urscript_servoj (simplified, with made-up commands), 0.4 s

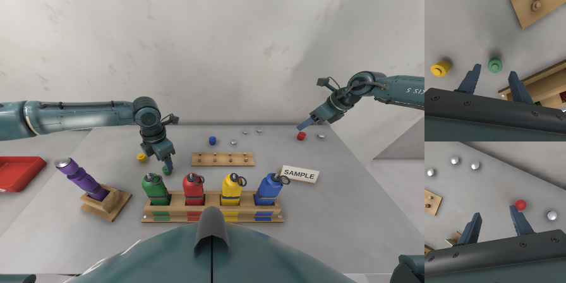R joints 110 57 -125 80 -67 51 156, 577 -361 127, 34 24 -91, 61 -79 1, 55. L joints 91 42 -103 106 87 -78 19, 438 166 68, 0 0 -100, -71 -70 0, 54. Torso joints 347. Base. Head 0 45. Camera 110 0 498, 71 0 -71, 0 -100 0
right: servoj([1.9132, 1.0008, -2.1770, 1.3986, -1.1612, 0.8963, 2.7144])
right: rq_move(128)
left: servoj([1.5840, 0.7325, -1.8006, 1.8532, 1.5157, -1.3554, 0.3374])
left: rq_move(130)
set_torso([0.347])
set_base([0.000, 0.000, 0.0000])
set_head([-0.0013, 0.7858])

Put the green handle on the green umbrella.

right: servoj([1.6962, 0.9037, -2.1038, 1.0647, -1.0223, 0.8235, 2.5691])
left: servoj([1.5840, 0.7336, -1.8007, 1.8541, 1.5159, -1.3551, 0.3370])
set_base([0.000, 0.000, 0.0001])
